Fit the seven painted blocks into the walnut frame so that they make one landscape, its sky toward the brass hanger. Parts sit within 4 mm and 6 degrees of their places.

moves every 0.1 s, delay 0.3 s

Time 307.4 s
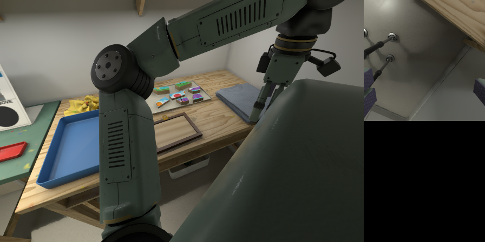C544 R559561322506600501555495583120e472535315

hold
B500499500
B500497501
B499493501
B498489502
B498485502
B498482503
B497479504
B497475505
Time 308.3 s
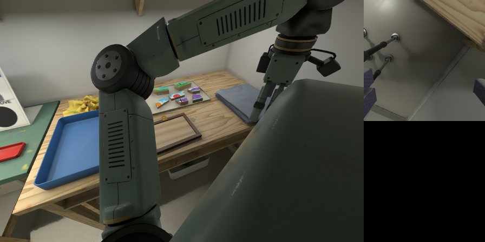C544 R559561322507600501555495583120e473535316

B496472505
B496470505
B496467506
B496465506
B495463507
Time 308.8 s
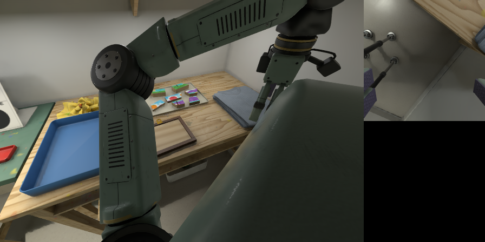C544 R559561322507600501555495583120e472535315

B495461507
B494458508
B494457508
B494456508
B495456507
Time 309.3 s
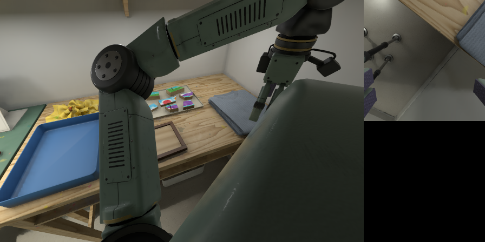C544 R559561322507600501555495583120e474535317

B494455508
B494454508
B494454508
B494454508
B494455508
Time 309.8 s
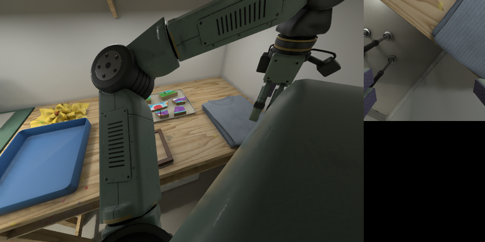C544 R559561322506600501555495583120e474535317

B495455508
B495457508
B495457508
B494459507
B495461507
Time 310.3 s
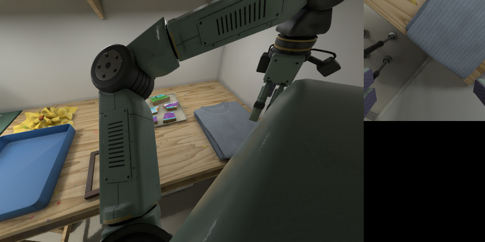C544 R559561322506600501555495583120e472535315

B495464507
B496465507
B496468505
B496471505
B496474505
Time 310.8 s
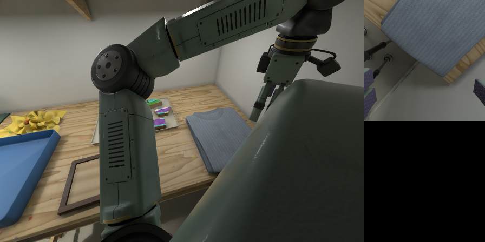C544 R559561322506600501555495583120e472535315

B497477504
B498481503
B498484503
B498487502
B498491502
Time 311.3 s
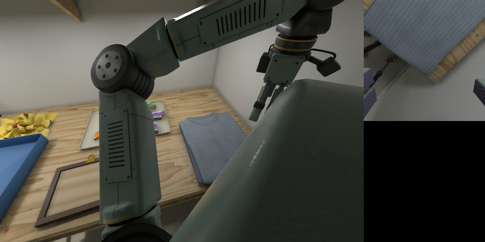C544 R559561322506600501555495583120e472535316

B499495501
hold
hold
R499500500500499500460
R495501501500495500460
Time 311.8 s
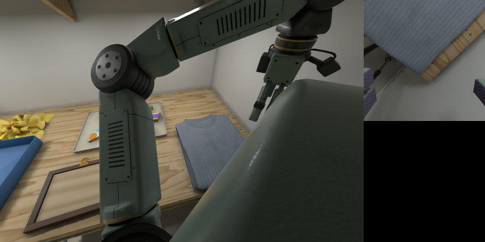C544 R559561322506600501555495583120e472535315

R489504503500490500460
R478507506501481501460e480504497
R467510509502471501465e472509497
R460512512502464501500e464505491
R458513512502462500500
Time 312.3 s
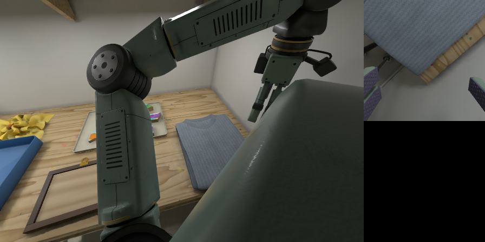C544 R557561322506600502549495587107e470535315

R458513512502462500500
R457513512503461500500e465507484
R457513512503461499500e466512486
R457513512504461498500e466506479
R457513512504461498500
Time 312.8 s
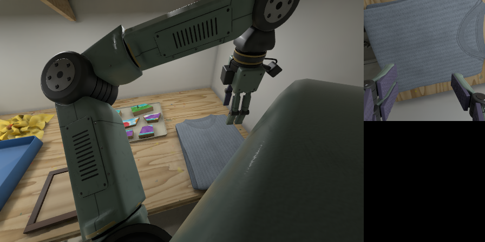C544 R534569329502600509482491598072e447537307

R457513512504462498500
R456514512505461497500e470504473
R457513512506461496500e471515481
R457513512506462495500e473514479
R456513512506461495500e476507473
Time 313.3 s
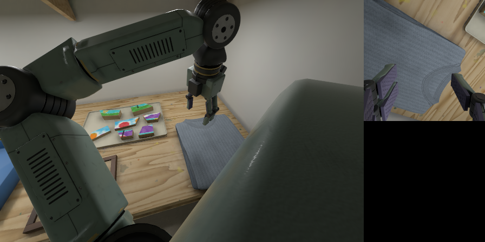C544 R514575335498599515426488566072e433538296

R457513511506462495500
R458513512506463494500
R457513512507463493500
R457513512508462493500e481514477
R457513512508462492500e481523482
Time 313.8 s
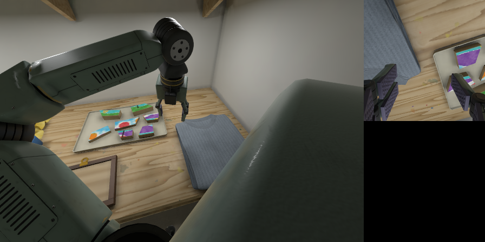C544 R488583342492597524400494493072e417544280

R457514512508462491500e483521481
R456513512509462491500e486513477
R457513512509463491500e488509476
R458513512509464490500e490510478
R457513512510464490500e491512480
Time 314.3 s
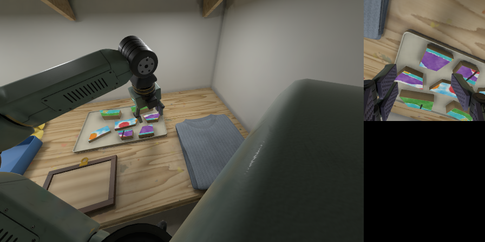C544 R468589348489595529424511436072e409551270

R458513512510465490500
R460513511510466489500
R464511510509470490500
R469509508508475491500
R480506505506483494500
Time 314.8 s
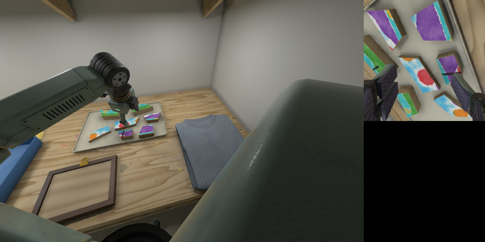C544 R445596355484592537484534407072e404557259

R488503503504490497500
R494501502502495499500
R498501501
hold
hold
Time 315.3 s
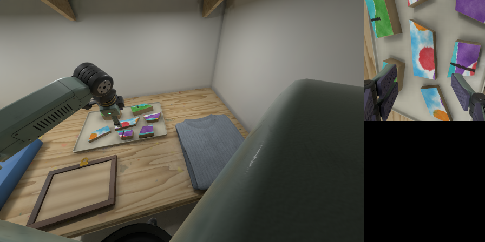C544 R431600358482589541526544414072e402562254

R500502503496500498491
R500505508491500496500
R499511515485500493500
R499516520480500491500
R499523521477500490500
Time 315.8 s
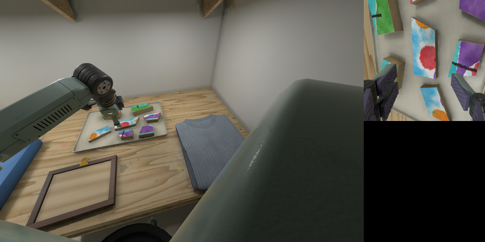C544 R430601360483591538528541413070e402562258

R500528519479500490500
R500529513487500494500
R500526506494500498500
R500518501
R500511500500500500500
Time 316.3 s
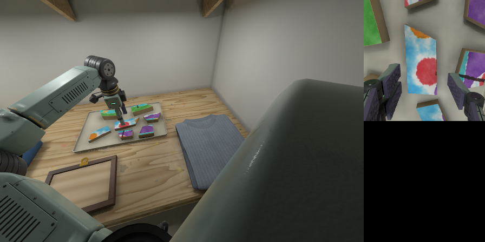C544 R430612369499600503532503405063e410565282

R500505500
hold
R500500500
hold
R500500500500500500479
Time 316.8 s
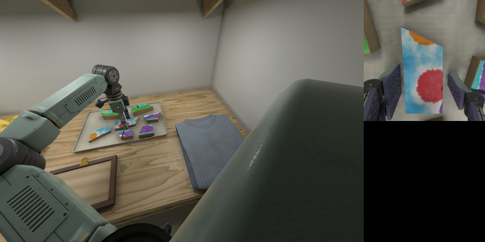C544 R430620370500600500532500405063e410568283

hold
hold
hold
hold
hold
hold
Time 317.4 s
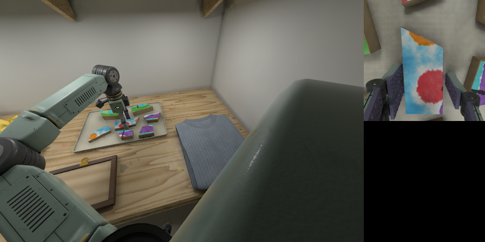C544 R430620370500600500532500405053e410568283

hold
R500499500
R500493500
R499484499
R496471491501500500500e498489491
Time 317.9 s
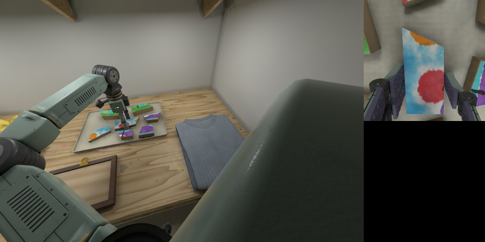C544 R430620370500600500532500405051e410568283

R491464479503500501500e492486477
R483470463505500503500e484489456
R477483451507500505500
R474493445507500505500
R473496443505501505500
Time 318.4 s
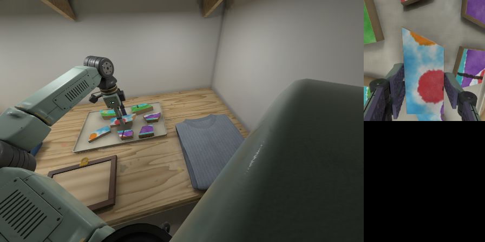C544 R427607364498600503532504405051e406562272

R474499442501501503500
R474501441498500501500
R474502441495500498500
R475503442492501495500e507495451
R475506444492501494500e509495456
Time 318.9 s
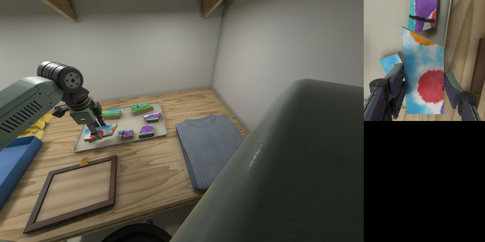C544 R413604335490599513530515406051e400563238

R477510449493500494500e508503462
R483517461495500495500
R488522473497500497500
R494519487
R498513495
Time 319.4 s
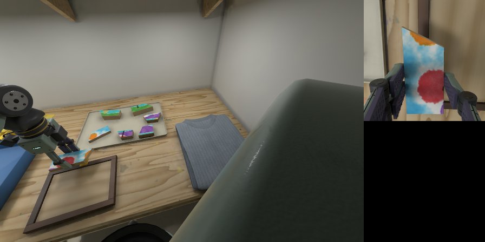C544 R401607306498600502530502405051e404564215

R500507499
hold
hold
hold
R500501500
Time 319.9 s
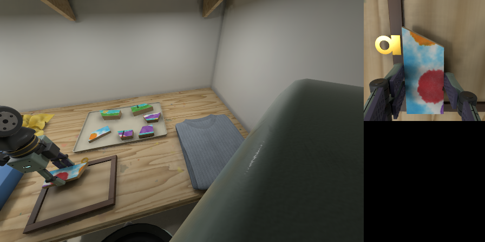C544 R399614301500600500530500405051e404568212

R500503501
R500505501
R500506500
R500506500
R498505501
R496504502
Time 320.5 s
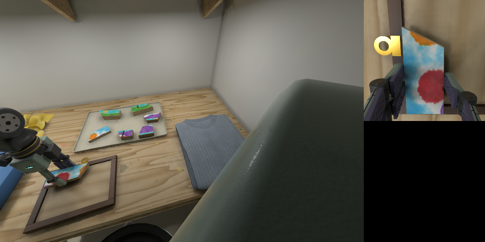C544 R399616301500600500530500405051e404568212

R497503501
hold
R499501500500500500500
R499501500
hold
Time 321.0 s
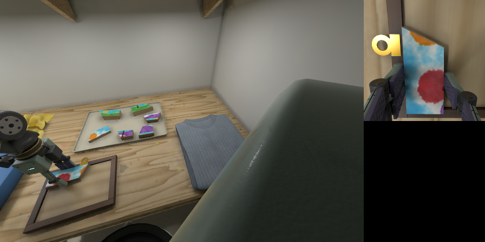C544 R398618302500600500530500405051e404569212

hold
R499501500500500500515
hold
hold
hold
hold
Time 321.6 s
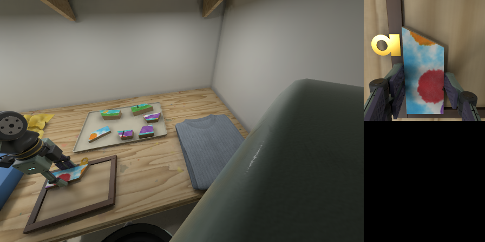C544 R397618301500600500530500405056e404569212

hold
R501498500
R501491500
R500482502
R501468508502498501500
R504458518505496503500
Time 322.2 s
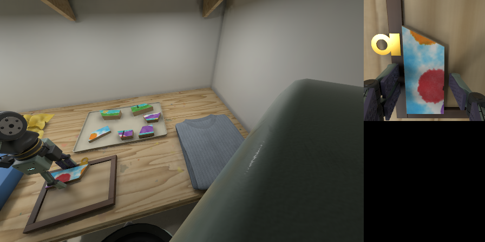C544 R398618301500600500530500405066e404569212

R508464535509491507500
R511477552514487509500e497485526
R513493561517485509500e494496529
R513500562518485509500
R512504555517487508500
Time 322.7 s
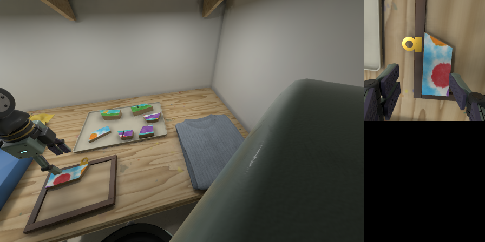C544 R399602310495600507536509407066e404561217

R510504545515490506500
R507503532511493504500
R504502518507496502500
R502501508504498501500
hold
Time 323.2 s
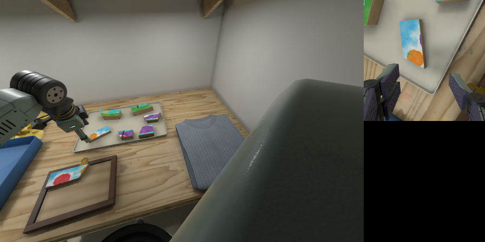C544 R406601340475591533554541427066e402558234

hold
R499501500499500499491
R498502503497500498500
R497505507493500495500
R495511514487500490500
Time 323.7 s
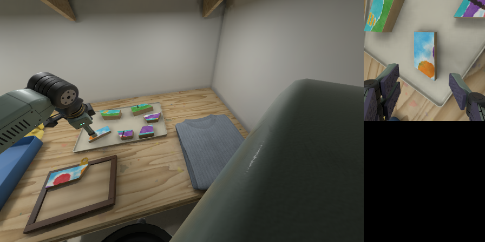C544 R407601343473589536555545430066e402559235

R493516519482500486500
R493523521480501485500
R494528519481501486500
R497528512488500492500
R499525506495500497500
